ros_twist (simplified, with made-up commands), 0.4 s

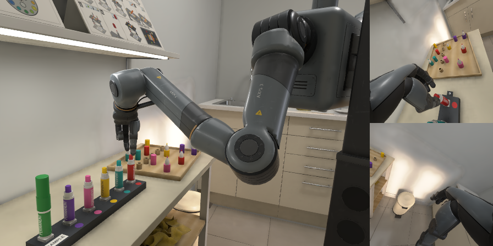R 380 -424 282, 0 -1 -100, 100 -1 0, 96, tips 17 -13 122, 29 106 123, 6 107 125, -18 107 121. L 420 380 132, -3 -4 -100, -90 44 1, 24, tips 19 -25 124, 25 -67 124, 6 -64 122, -13 -40 67. Base. Camera -230 813 358, 69 -70 -18, -71 -71 4

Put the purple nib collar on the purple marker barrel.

right_twist: {linear: {x: 0.000, y: 0.000, z: 0.000}, angular: {x: 0.00, y: 0.00, z: 0.00}}
right_gripper: {position: 0.096}
right_thumb: {thumb_x: 0.000, thumb_y: 0.000, thumb_z: 0.000}
right_index: {index_x: 0.000, index_y: 0.000, index_z: 0.000}
right_middle: {middle_x: 0.000, middle_y: 0.000, middle_z: 0.000}
right_ring: {ring_x: 0.000, ring_y: 0.000, ring_z: 0.000}
left_twist: {linear: {x: 0.034, y: -0.125, z: 0.058}, angular: {x: 0.00, y: 0.00, z: -0.10}}
left_gripper: {position: 0.031}
left_thumb: {thumb_x: 0.000, thumb_y: 0.000, thumb_z: 0.000}
left_index: {index_x: 0.000, index_y: 0.000, index_z: 0.000}
left_middle: {middle_x: 0.000, middle_y: -0.003, middle_z: 0.002}
left_ring: {ring_x: 0.000, ring_y: 0.000, ring_z: 0.000}
cmd_vel: {linear: {x: 0.000, y: 0.000}, angular: {z: 0.000}}
